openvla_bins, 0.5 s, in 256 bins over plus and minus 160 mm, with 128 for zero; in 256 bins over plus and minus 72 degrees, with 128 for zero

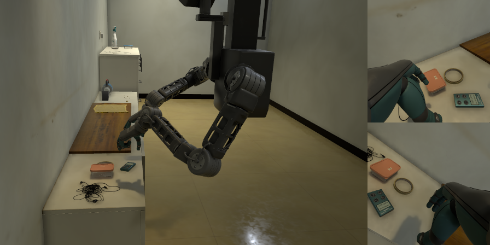R -258 66 1816, -5 96 28, -99 -1 -14, 58, tips 15 10 124, 21 83 125, 4 83 125, -12 84 121. L -256 119 1578, -5 81 58, 100 0 9, 47, tips 15 -4 124, 16 -89 125, 6 -43 75, -10 -40 66. Base. Camera 715, 4 -96 -28

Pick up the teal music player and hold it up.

128 128 128 128 128 128 154 128 128 128 128 128 128 128 128 128 128 128 128 121 171 158 141 130 129 124 128 128 128 128 128 128 128 128 128 128 128 128 128 128 128
